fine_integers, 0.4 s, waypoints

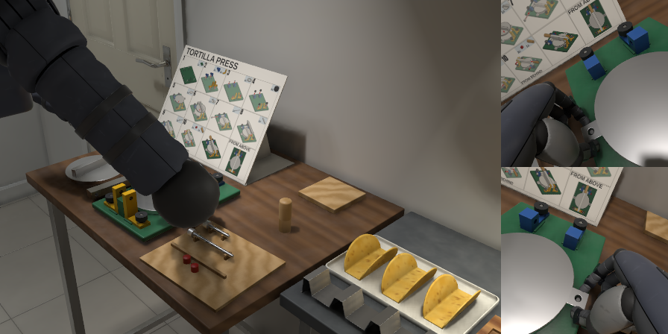R 434 -80 35, -3 34 -94, 100 7 -1, 8, tips 15 31 124, 15 64 125, 7 45 63, -10 42 56, -22 42 51. L 421 112 35, 1 -14 -99, -100 -7 0, 10, tips 16 -30 125, 16 -65 126, 6 -45 63, -10 -43 56, -22 -42 51. Base. Camera -185 -988 699, 59 66 -46, 75 -66 0
43437,-8003,3487,-19568,-20913,-3369,847,1470,3072,12416,1512,6383,12504,678,4455,6322,-1040,4192,5603,-2198,4192,5069,42113,11245,3482,22198,-20799,1567,1034,1604,-2976,12469,1599,-6536,12565,650,-4483,6299,-987,-4326,5563,-2208,-4218,5062,0,0,0

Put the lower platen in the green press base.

43463,-7988,3390,-19657,-20851,-3405,0,1702,5108,11743,1849,4435,11823,668,4358,6449,-1003,4150,5649,-2128,4102,5113,42149,11235,4852,22116,-20894,1572,1733,1701,-2439,12440,1701,-6865,12542,647,-4386,6422,-998,-4349,5556,-2175,-4220,5053,-6,0,0
